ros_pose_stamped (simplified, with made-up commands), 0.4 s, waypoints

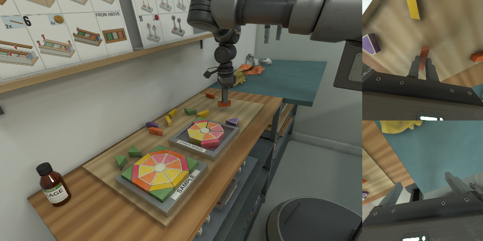R 546 -252 274, 0 0 -100, 0 -100 0, 110. L 522 171 67, 0 0 -100, 80 -60 0, 17. Base. Camera -9 827 420, 71 -52 -47, -63 -77 -10
right_pose: {position: {x: 0.5458, y: -0.2525, z: 0.2739}, orientation: {x: -1.000, y: 0.000, z: 0.001, w: 0.000}}
right_gripper: {position: 0.1100}
left_pose: {position: {x: 0.5222, y: 0.1709, z: 0.0666}, orientation: {x: 0.895, y: 0.445, z: 0.000, w: 0.001}}
left_gripper: {position: 0.0165}
base: {forward: 0.0000, left: 0.0000, turn_left: 0.000}

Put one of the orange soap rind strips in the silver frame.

right_pose: {position: {x: 0.5456, y: -0.2525, z: 0.2740}, orientation: {x: -1.000, y: 0.000, z: 0.000, w: 0.000}}
left_pose: {position: {x: 0.5171, y: 0.2192, z: 0.0897}, orientation: {x: 0.855, y: 0.518, z: 0.001, w: 0.001}}
left_gripper: {position: 0.0136}
